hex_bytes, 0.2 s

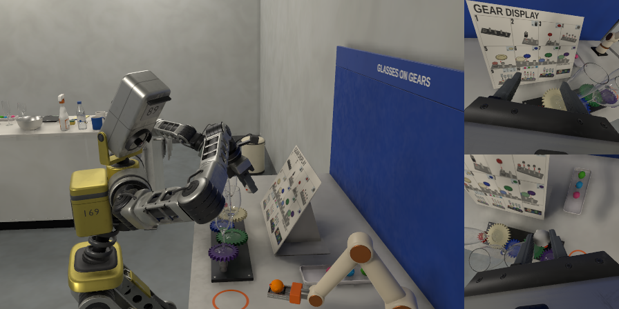R 46 493 1188, 44 87 24, 49 -1 -87, 31. L -13 528 1501, 81 50 -30, -34 0 -94, 79. Base. Camera 769, -1 31 95, 100 2 0

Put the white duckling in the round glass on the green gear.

77466A6C8800800800BCE80080080080080080048A800800800
